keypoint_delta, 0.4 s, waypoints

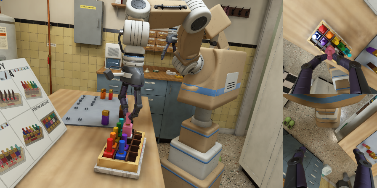R 190 83 1221, 0 100 0, -68 0 -73, 126, tips 0 -74 146, 0 74 147. L -16 216 526, 0 100 1, -62 0 79, 10, tips 0 14 145, 0 -13 146. Base. Camera 1223, 3 27 96, 99 -10 0

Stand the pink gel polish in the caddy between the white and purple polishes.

R500500500500500501500500501 L500513502506500490493500506t500491497i500513495 B500500500
